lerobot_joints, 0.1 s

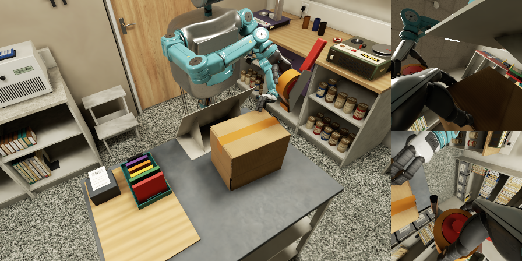R joints 94 14 -75 95 41 -83 -29, 588 -33 401, 78 -47 -41, 30 86 -41, 96, tips 14 -10 123, 21 107 121, 5 109 126. L joints 31 21 -49 86 -32 24 64, 491 -55 193, 42 -79 -44, -13 43 -89, 83, tips 15 -3 125, 21 -101 125, 4 -100 125. Torso joints 413. Base. Camera 1078 -793 972, -62 38 -69, 58 81 -7
{"right_j1.pos": 93.6, "right_j2.pos": 14.4, "right_j3.pos": -74.9, "right_j4.pos": 94.7, "right_j5.pos": 40.6, "right_j6.pos": -83.3, "right_j7.pos": -29.2, "right_grip.pos": 100, "right_thumb_x.pos": 14.5, "right_thumb_y.pos": -10.0, "right_thumb_z.pos": 123.1, "right_index_x.pos": 21.2, "right_index_y.pos": 107.3, "right_index_z.pos": 121.2, "right_middle_x.pos": 4.9, "right_middle_y.pos": 108.7, "right_middle_z.pos": 126.1, "left_j1.pos": 31.3, "left_j2.pos": 20.8, "left_j3.pos": -48.6, "left_j4.pos": 86.2, "left_j5.pos": -32.2, "left_j6.pos": 24.3, "left_j7.pos": 63.7, "left_grip.pos": 86, "left_thumb_x.pos": 15.3, "left_thumb_y.pos": -3.2, "left_thumb_z.pos": 125.5, "left_index_x.pos": 21.1, "left_index_y.pos": -101.4, "left_index_z.pos": 124.8, "left_middle_x.pos": 4.1, "left_middle_y.pos": -100.4, "left_middle_z.pos": 124.9, "t1.pos": 412.9, "forward.pos": 0.0, "left.pos": 0.0, "turn_left.pos": 0.0}

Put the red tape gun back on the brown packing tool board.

{"right_j1.pos": 91.2, "right_j2.pos": 26.4, "right_j3.pos": -70.9, "right_j4.pos": 105.8, "right_j5.pos": 42.2, "right_j6.pos": -81.5, "right_j7.pos": -28.5, "right_grip.pos": 92, "right_thumb_x.pos": 12.6, "right_thumb_y.pos": 19.1, "right_thumb_z.pos": 125.0, "right_index_x.pos": 20.8, "right_index_y.pos": 90.8, "right_index_z.pos": 125.2, "right_middle_x.pos": 4.7, "right_middle_y.pos": 81.0, "right_middle_z.pos": 126.3, "left_j1.pos": 31.3, "left_j2.pos": 21.0, "left_j3.pos": -49.0, "left_j4.pos": 86.1, "left_j5.pos": -32.4, "left_j6.pos": 23.9, "left_j7.pos": 64.0, "left_grip.pos": 71, "left_thumb_x.pos": 15.0, "left_thumb_y.pos": -4.4, "left_thumb_z.pos": 125.6, "left_index_x.pos": 20.8, "left_index_y.pos": -92.1, "left_index_z.pos": 126.0, "left_middle_x.pos": 4.1, "left_middle_y.pos": -95.4, "left_middle_z.pos": 125.2, "t1.pos": 412.8, "forward.pos": 0.0, "left.pos": -0.1, "turn_left.pos": 0.0}
